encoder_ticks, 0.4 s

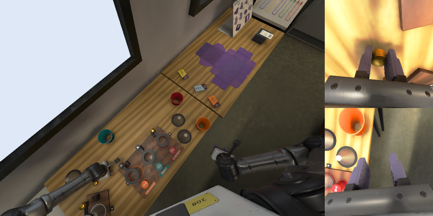R joints -5 64 -77 135 -19 -93 -50, 142 -331 229, 39 -39 -83, -70 -71 0, 40. L joints 31 52 -99 88 38 -40 -21, 263 343 36, 0 0 -100, -100 -6 0, 26. Torso joints 639. Base. Head -20 69. Camera 212 -19 962, 34 -12 -93, -34 -94 0
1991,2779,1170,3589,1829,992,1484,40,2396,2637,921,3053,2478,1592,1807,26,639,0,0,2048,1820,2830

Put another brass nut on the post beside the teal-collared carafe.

1991,2778,1170,3587,1829,993,1484,40,2419,2746,970,3259,2480,1474,1980,0,640,0,0,2048,1821,2830
